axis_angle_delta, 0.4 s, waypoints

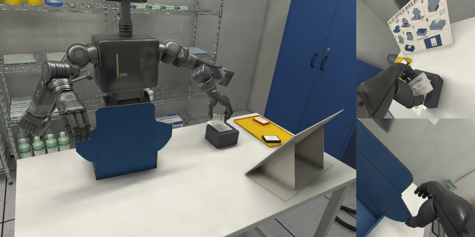R 429 -297 223, 20 3 -98, 97 17 20, 71, tips 15 4 125, 21 90 126, 4 89 126, -12 90 122, -27 91 109. L 354 325 133, 1 0 -100, -67 -74 -1, 50, tips 15 -13 124, 21 -79 125, 4 -79 125, -13 -78 122, -27 -75 109. Base. Camera 1207 -391 658, -77 45 -45, 47 88 6

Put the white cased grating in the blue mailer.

right position: 0.0 0.0 0.0; gripper: 7.0; thumb: 0.0 0.1 0.0; middle: 0.0 -0.1 0.0; ring: 0.0 0.0 0.0; little: -0.1 0.1 -0.1
left position: -0.3 -14.5 0.2; rotation: -0.02 0.01 -1.00 16.0; gripper: 3.6; thumb: -0.1 -1.5 -0.2; index: 0.0 0.8 -0.1; middle: 0.0 0.5 -0.1; ring: 0.0 0.2 0.0; little: 0.0 0.0 0.0
base: 0.0 0.0 0.0
